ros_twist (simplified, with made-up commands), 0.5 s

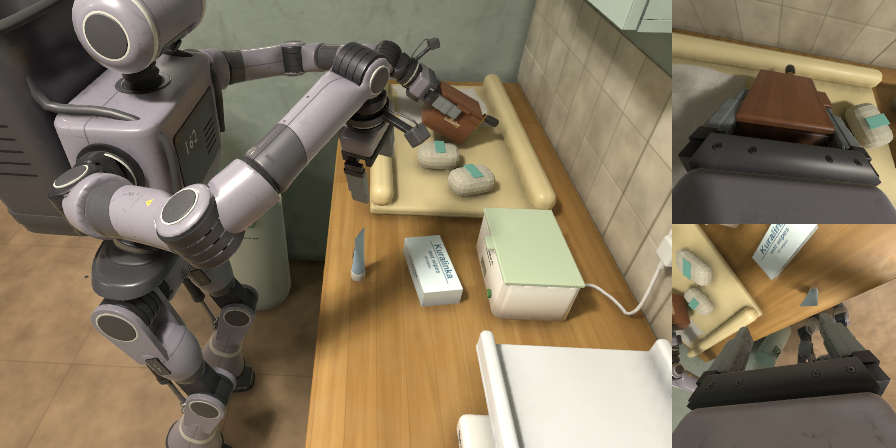R 502 -150 250, 12 29 -95, -35 -89 -31, 94. L 689 339 146, 84 2 -54, 1 -100 -1, 93. Camera 507 -830 708, -8 76 -65, 99 10 0

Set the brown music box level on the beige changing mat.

right_twist: {linear: {x: 0.000, y: 0.000, z: 0.000}, angular: {x: 0.00, y: 0.00, z: 0.00}}
right_gripper: {position: 0.094}
left_twist: {linear: {x: -0.015, y: 0.006, z: -0.032}, angular: {x: 0.00, y: 0.00, z: 0.00}}
left_gripper: {position: 0.054}
